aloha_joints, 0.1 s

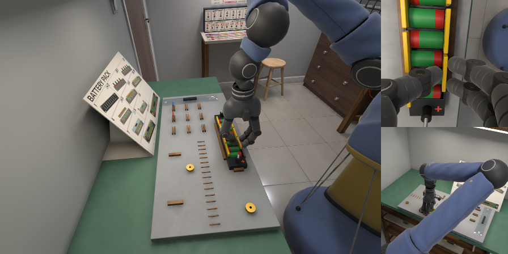R joints -24 130 26 128 -62 29 2, 559 -385 889, -6 4 -100, -86 50 7, 5, tips 0 -14 176, 15 13 178, -15 13 178. Torso joints 470. Base. Camera 930 -92 1332, -40 -66 -64, -83 55 -5
[-0.427, 2.275, 0.450, 2.237, -1.081, 0.499, 0.039, 0.03, 0.000, -0.014, 0.176, 0.015, 0.013, 0.178, -0.015, 0.013, 0.178, 0.470, 0.000, 0.000, 0.000]

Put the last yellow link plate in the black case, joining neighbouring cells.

[-0.428, 2.275, 0.450, 2.237, -1.081, 0.499, 0.039, 0.05, 0.000, -0.016, 0.176, 0.015, 0.013, 0.178, -0.015, 0.015, 0.178, 0.470, 0.000, 0.000, 0.000]
